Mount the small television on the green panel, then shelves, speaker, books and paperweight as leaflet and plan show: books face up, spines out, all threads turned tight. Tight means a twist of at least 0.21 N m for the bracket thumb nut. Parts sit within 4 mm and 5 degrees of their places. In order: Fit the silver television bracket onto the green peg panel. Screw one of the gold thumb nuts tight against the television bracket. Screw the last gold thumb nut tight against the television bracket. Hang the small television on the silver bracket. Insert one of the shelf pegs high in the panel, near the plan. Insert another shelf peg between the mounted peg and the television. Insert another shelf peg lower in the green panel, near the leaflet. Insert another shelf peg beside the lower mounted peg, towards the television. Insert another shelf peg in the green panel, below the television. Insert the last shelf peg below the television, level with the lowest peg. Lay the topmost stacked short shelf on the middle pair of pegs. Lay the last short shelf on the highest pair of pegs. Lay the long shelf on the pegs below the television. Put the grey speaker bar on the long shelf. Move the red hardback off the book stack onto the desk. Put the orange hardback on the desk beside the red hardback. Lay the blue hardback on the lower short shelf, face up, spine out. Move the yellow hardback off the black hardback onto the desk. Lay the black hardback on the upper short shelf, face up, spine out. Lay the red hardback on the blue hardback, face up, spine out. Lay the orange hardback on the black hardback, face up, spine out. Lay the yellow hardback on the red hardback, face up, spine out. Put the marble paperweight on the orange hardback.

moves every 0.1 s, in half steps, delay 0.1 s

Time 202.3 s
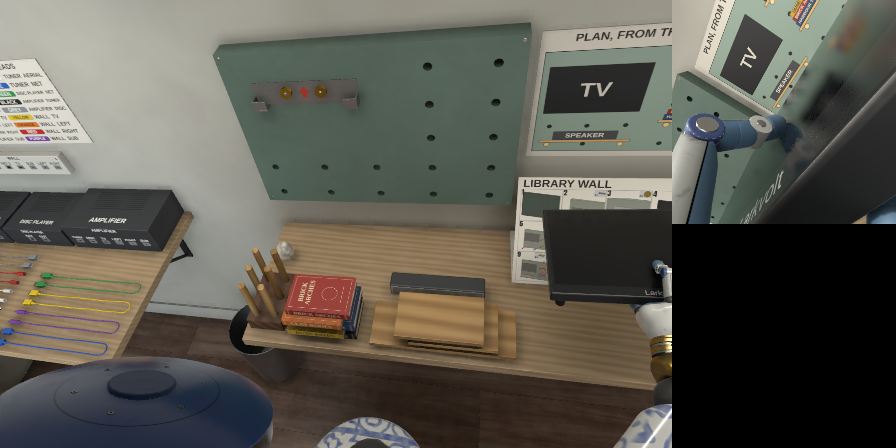C547 R621709388520482596505598518048t500494637i531532650m469533649e542731282

Re482448527
R499494498e481448532
Re481450538
R499490498e485462532
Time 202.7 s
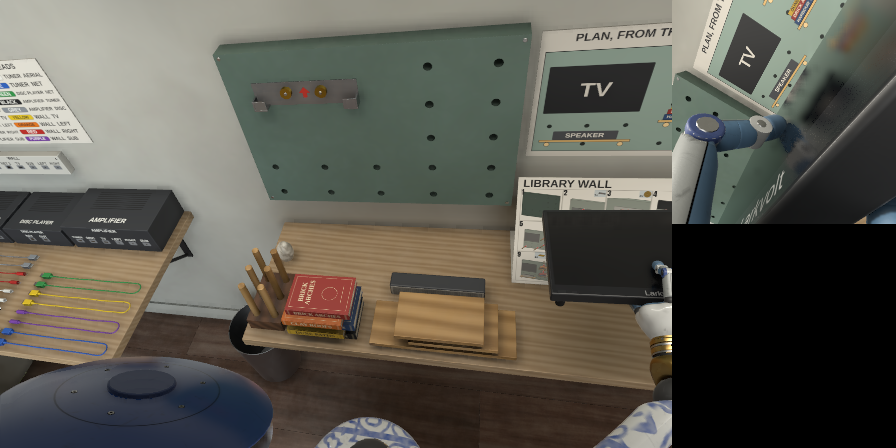C547 R621709388520482596504598517048t500494637i531532650m469533649e537719288

Re495484516
hold
hold
hold
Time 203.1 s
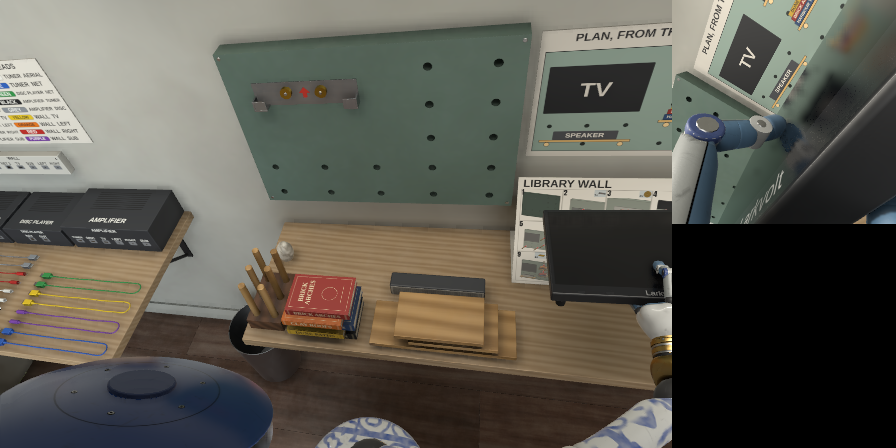C547 R621709388520482596504598517048t500494637i531532650m469533649e535713292

R497484492
R495478485
R495480485
R496486493
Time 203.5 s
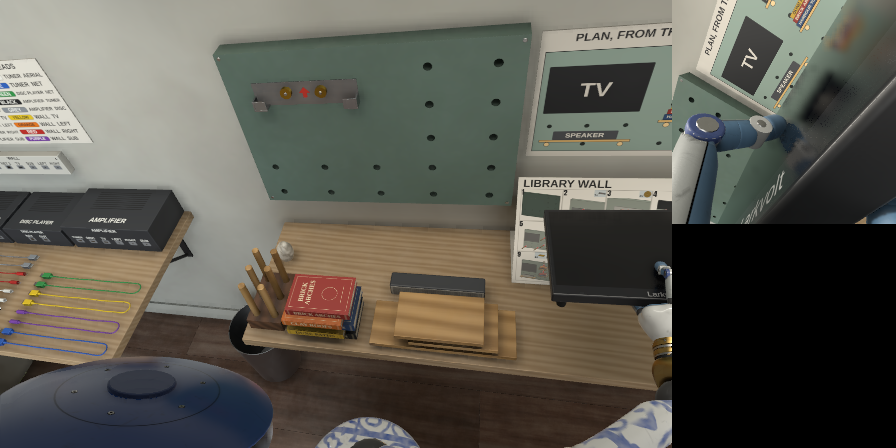C547 R621707386521482596504598517048t500494637i531532650m469533649e534712292

hold
hold
hold
hold
B501504500
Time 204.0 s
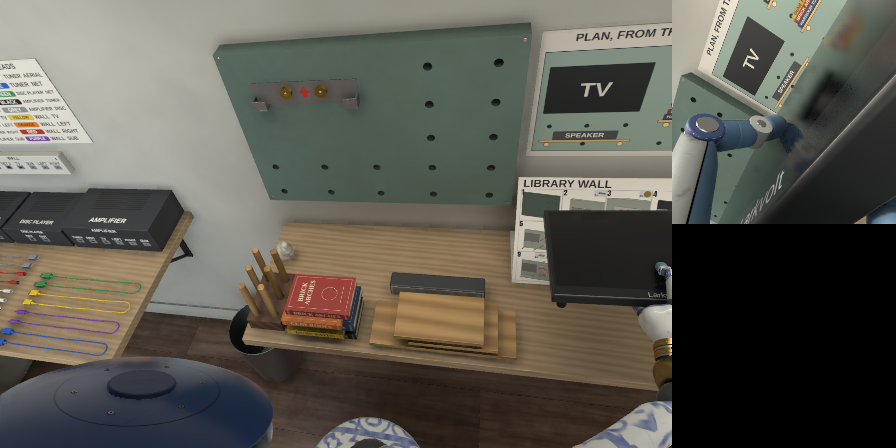C547 R621707386520482596504598517048t500494637i531532650m469533649e534712292

B502511500
B503520500
B505528500
R496492499506500500500 B506536500
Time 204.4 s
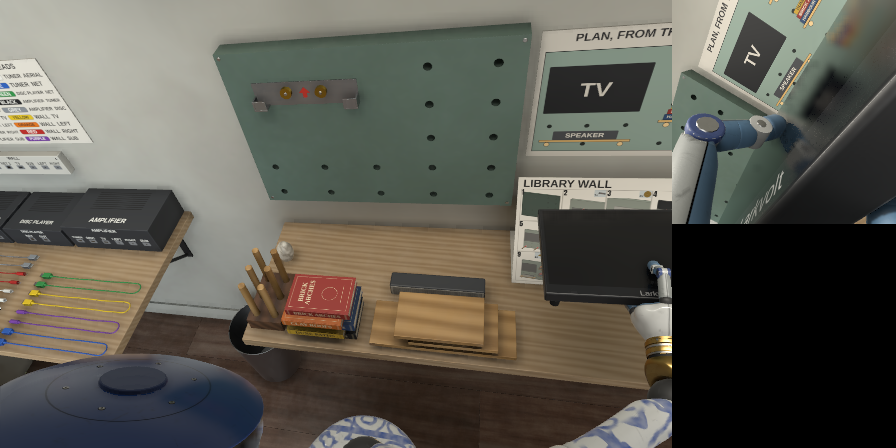C547 R617707388520482596504598517048t500494637i531532650m469533649e529712293

B507543500
B509549499
B510555499
R499494503506500498500 B510560500
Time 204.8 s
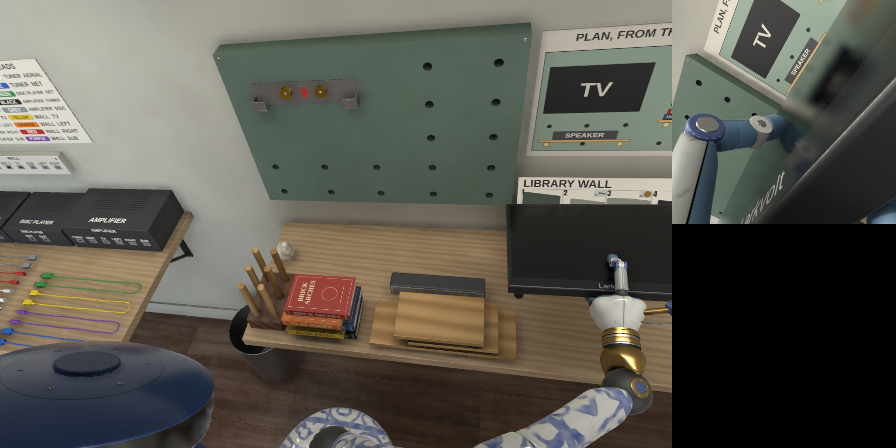C547 R600707394521481596504598518048t500494637i531532650m469533649e512712300

B511564500
R498492501 B512567499
B512569499
B512570500
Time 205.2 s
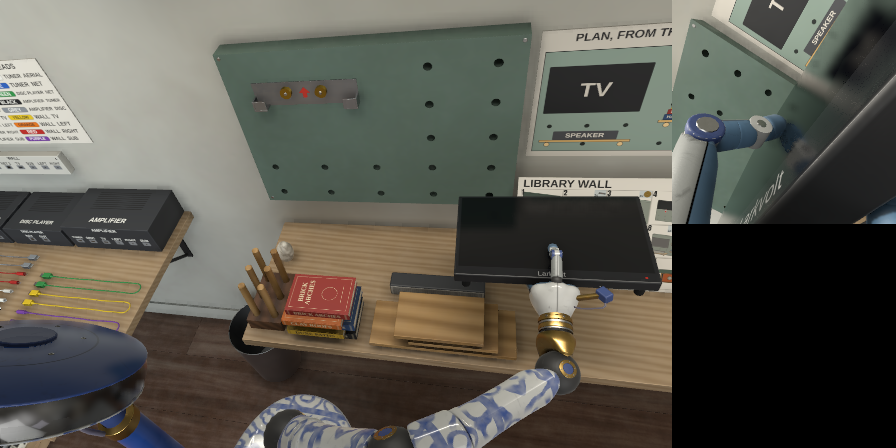C547 R574707405521481596505598519048t500494637i531532650m469533649e487713310

B512569500
B512568499
B511566499
R497492499 B511563500
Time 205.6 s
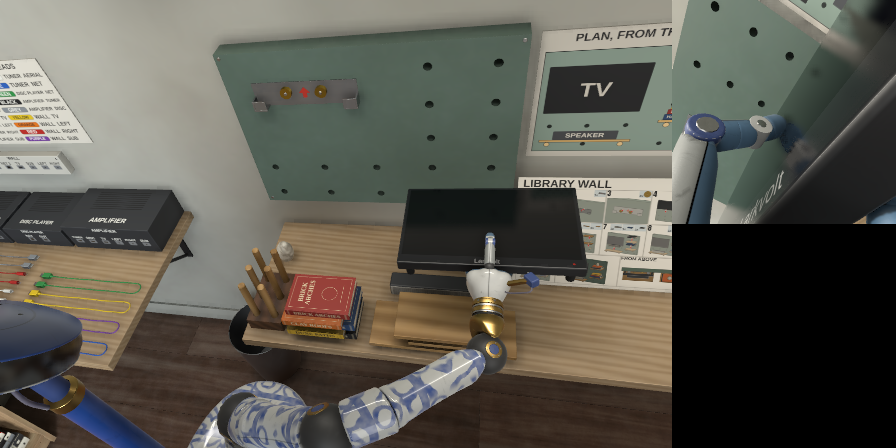C547 R546707416521481596505598519048t500494637i531532650m469533649e459713322

B510559500
B509553500
B508547500
B507541499
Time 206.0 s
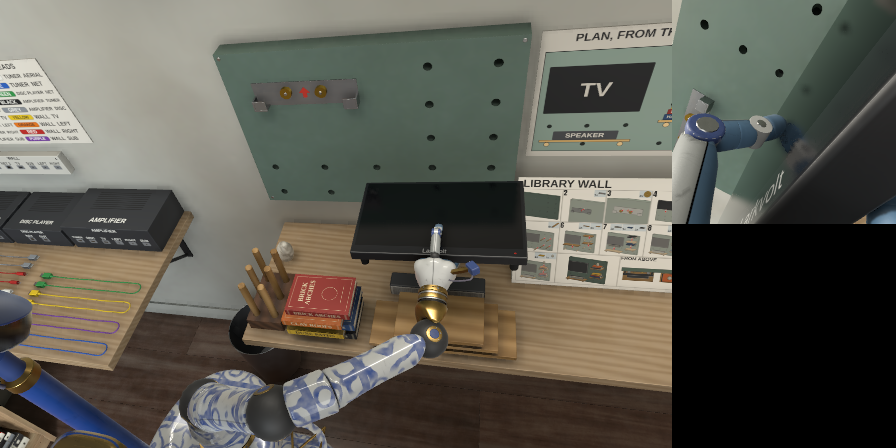C547 R521707426521481596505598519048t500494637i531532650m469533649e434713331

B506534499
B505525500
B503517500
B502509500
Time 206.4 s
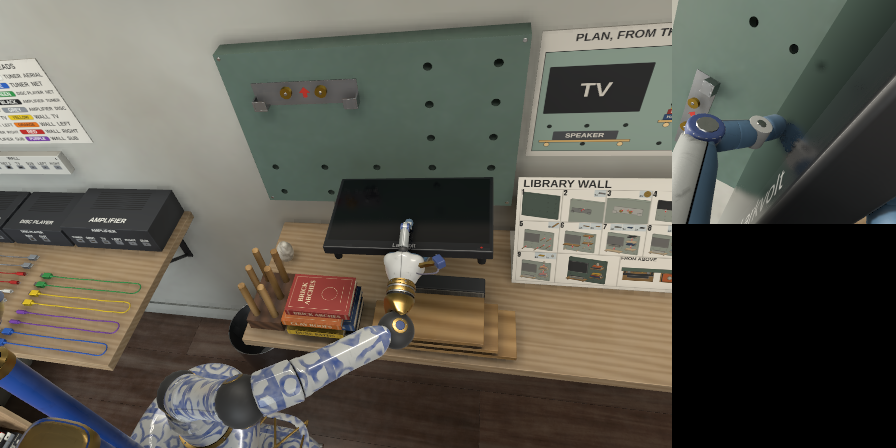C547 R507707431521481596505598519048t500494637i531532650m469533649e420713337

hold
hold
hold
hold
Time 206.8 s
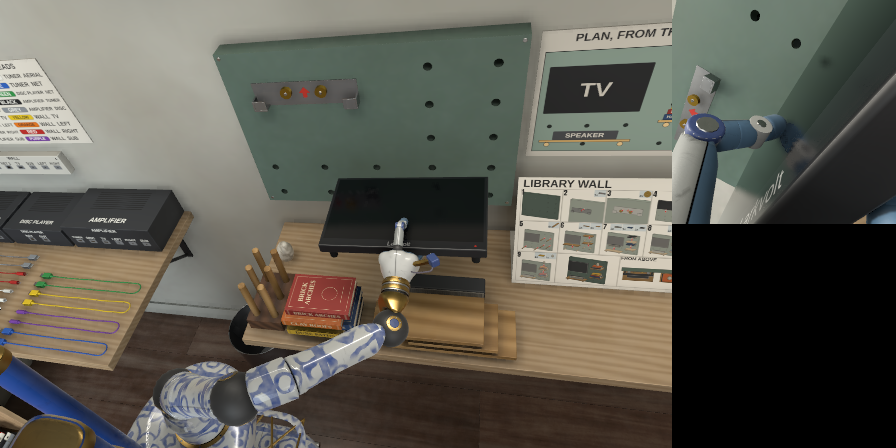C547 R506707432521481596505598519048t500494637i531532650m469533649e418713338

hold
R497492503
R492482515508500499500
R482470529512500498500
